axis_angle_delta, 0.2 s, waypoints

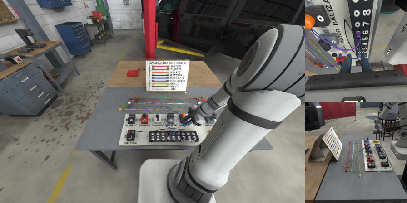R 355 -50 1006, 0 53 -85, -100 1 0, 24. Base. Head 0 46. Camera 4 149 1561, 70 0 -72, 0 -100 0

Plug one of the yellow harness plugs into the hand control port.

position: 2.4 4.7 3.1; rotation: -0.84 0.06 -0.54 8.3
base: 0.0 0.0 0.0
